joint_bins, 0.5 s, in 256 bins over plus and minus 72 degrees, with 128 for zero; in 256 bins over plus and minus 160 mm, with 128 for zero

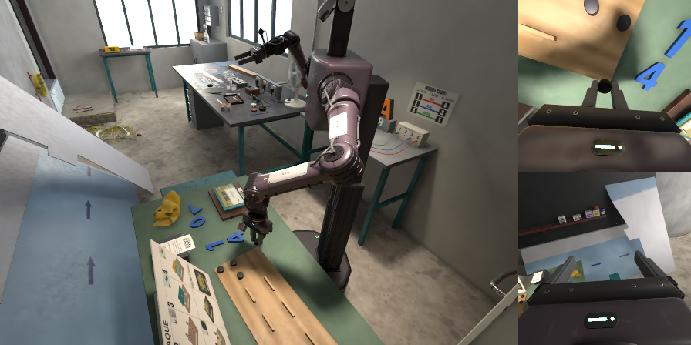R joints -12 59 61 144 -73 -9 -73, 451 -311 588, 93 23 -29, 23 -97 -2, 110. L joints 27 75 -63 100 -56 -19 -26, 339 392 75, 1 0 -100, 75 -66 1, 24. Torso joints 888. Base. Camera 334 1091 878, 0 -82 -57, -100 -2 2

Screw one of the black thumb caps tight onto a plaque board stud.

128 128 128 128 128 128 128 255 141 112 129 134 106 118 184 32 128 128 128 128
